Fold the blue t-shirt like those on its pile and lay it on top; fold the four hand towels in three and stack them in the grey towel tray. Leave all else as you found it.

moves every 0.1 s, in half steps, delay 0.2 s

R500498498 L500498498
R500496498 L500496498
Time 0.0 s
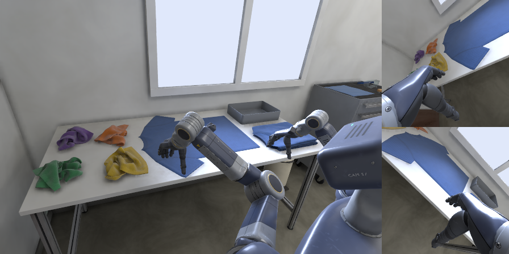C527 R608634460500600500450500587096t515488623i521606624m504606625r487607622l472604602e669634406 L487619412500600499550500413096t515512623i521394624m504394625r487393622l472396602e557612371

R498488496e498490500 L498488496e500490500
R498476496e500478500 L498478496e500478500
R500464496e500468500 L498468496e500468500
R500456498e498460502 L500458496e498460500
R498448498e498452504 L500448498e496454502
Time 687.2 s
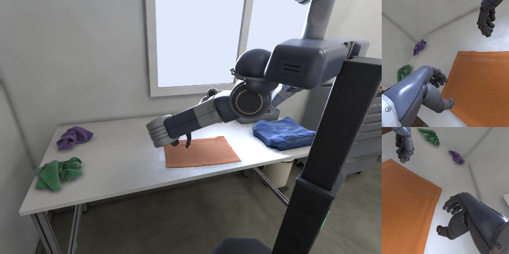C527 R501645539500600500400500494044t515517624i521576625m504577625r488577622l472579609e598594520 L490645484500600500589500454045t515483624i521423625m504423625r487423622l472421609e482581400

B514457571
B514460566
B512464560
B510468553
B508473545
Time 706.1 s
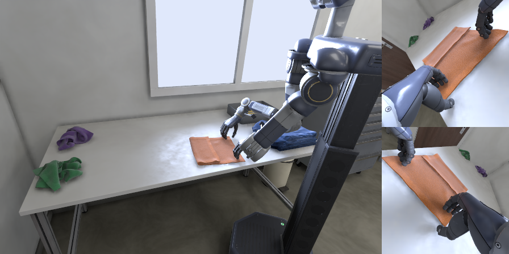C527 R567665546496600498410496457044t515518624i521576625m504576625r487577622l472579609e633616499 L576666493496600500599504490045t515483625i521424625m504423625r487423622l473421609e564607424

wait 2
R500500500 L502502498
R500502500
R502502498 L502502500
R502502498 L502504500
R502502498 L502504498
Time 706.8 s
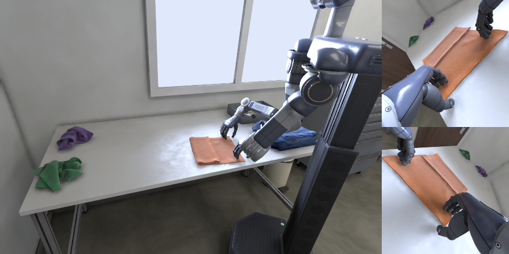C527 R567666546496600498410496457044t515518624i521576625m504576625r487577622l472579609e633617499 L576666493496600500599504490045t515483625i521424625m504423625r487423622l473421609e564607424

L500504498
R500502498 L500506498
hold
hold
R502500498 Lm500501500
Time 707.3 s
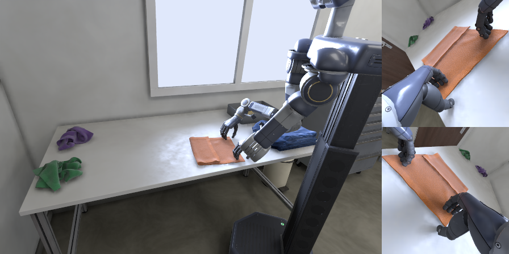C527 R567667546496600498410496457044t515518624i521576625m504576625r487577622l472579609e633616499 L576667493496600501599504490045t515483625i521424625m504423625r487423622l473421609e565607424

hold
Lt500500499
hold
R502500500
R502502500i500500501 L502502498
R500504498
Rm500500501 L502502498
L500504500t500500501
Rt500500501i501500500m500501501 L500504500i501500501
hold
R502506498 Li501499500
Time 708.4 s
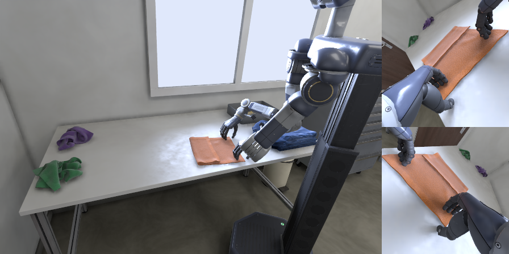C527 R567667546496600498410495457043t515517625i521576626m504576626r487577622l472579609e634616499 L576667493496600501599504490044t515483625i521424626m504424625r487423622l473421609e565607424

Li500499500
Ri500501499m500501500
Lm500499500
Rt501499500 Li500499500
hold
R500506498t500505500i500496501m500495500r500495500l500494500 Lt500494500i500506500m500505500r500505500l500505500
R498506498 L498504500
R496506496i500496500m500495500r500494500l500494500 L494504500i500506500m500505500r500505500l500505500
R494506494t500506500i500494500m500495500r500494500l500494500 L492504500t500494499i500506499m500505500r500505500l500505500
R494504494t500506500i500494500m500495500r500494500l500495500 L494504500t500495500i500506500m500504501r500505500l500505500
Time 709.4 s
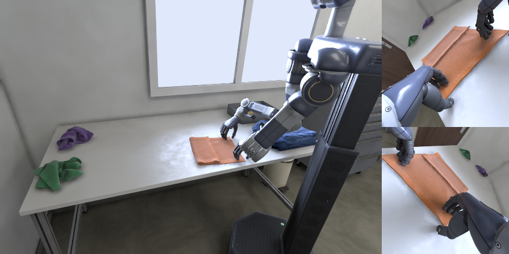C527 R567667546496600498410496457039t515519625i521573626m504573625r487572622l472574609e634617499 L576667493496600501599504490037t515480625i521428626m504428625r487428622l473426609e564607424

R494504494t500507500i500495500m500495500r500494500l500495500 L494504500t500495500i500505500m500504500r500505500l500505500
R496504496t500507499i500494500m500495500r500494500l500495500 L494504500t500496500i500505500m500505500r500505500l500505500
R496506496t500508499i500494500m500495500r500494500l500495500 L494504498t500494500i500506500m500505500r500505500l500505500
R496506496i500494500m500495500r500494500l500495500 L496504498t500494500i500505500m500504500r500505500l500505500
R496504496t500505500i500494500m500495500r500494500l500495500 L496504500t500494500i500505500m500504500r500505500l500505500
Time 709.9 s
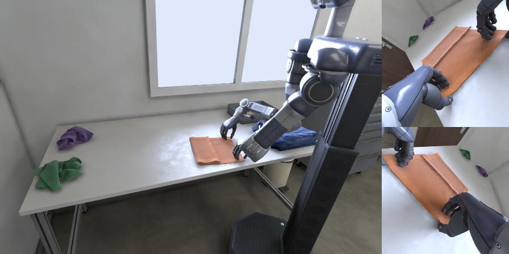C527 R565667545496600498410496457024t515526625i521565626m504565625r487563622l472565609e634617500 L574667493496600501599504490023t515474625i521436625m504436625r487436622l472434609e564607423

R496504496t500504500i500494500m500495500r500494500l500495500 L496504500t500494500i500506500m500504501r500505500l500505500
R498506496t500504500i500494499m500496500r500494500l501495500 L496504500t500494500i500505500m500504501r500505500l500505500
R498506496t500505500i500494499m500496500r500494500l501495500 L496504500t500494500i500506500m500504501r500505500l500505500
R498506496t500505500i500494500m500496500r500494499l500495500 L496504500t500494500i500506500m500505500r500505500l500505500
R498506498t500505500m500496500r500495499l500495500 Lt500493499i500506499m500505500r500506500l500505500
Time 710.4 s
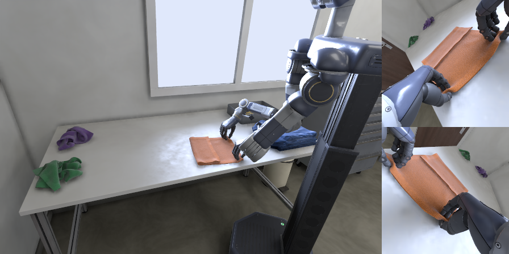C527 R563667545495600498410495457008t515533624i521556625m504557625r487553622l472557609e634617500 L572667493495600501599505490006t515465625i521444626m504443625r487443622l472442609e563607423

R500506498t500507499i500495499m500496500l500495500 L500506500t500495499i500506499m500506500r500506500l500505500
Rt500505499i500494498m500496500l500496500 Lt500496498i500503499m500506499r500506500l501505500
Rt500504499i500497499m500495500 Lt501484495i499507497m500503498
Rt501506499i499498500m500499500 L504506498t503466487i498515494m501506496
Rt502523492i498490496m500496497 L504504498t506452476i497522489m501510494l500501500
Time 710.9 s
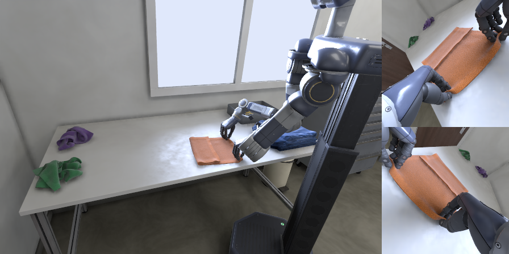C527 R563667544496600498410495457003t515534626i522551626m504553626r487547621l472550609e635617501 L571667494495600501599505490003t515467626i521450626m504449626r487452622l472450609e563607423

R502506500t505538482i498481491m501492495 Lt507450472i498525487m501511494
Rt507547473i498475487m501488494
Ri498475487 Lt506451471
R502504500
hold
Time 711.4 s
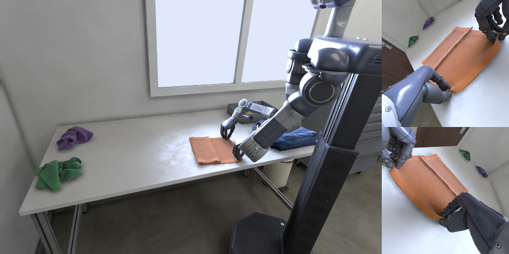C527 R563667544496600498410495457000t514536625i520551626m504552625r487547621l472549609e635617501 L572667493496600501599504490000t516464626i522449626m507449625r487453622l473451609e563607423

Rm502489494
R500500498 L500500498
R498490498502500498500 L498490498
R494478498502500496500 L492478498500498498500
R488468496502500496500 L488466496500498496500
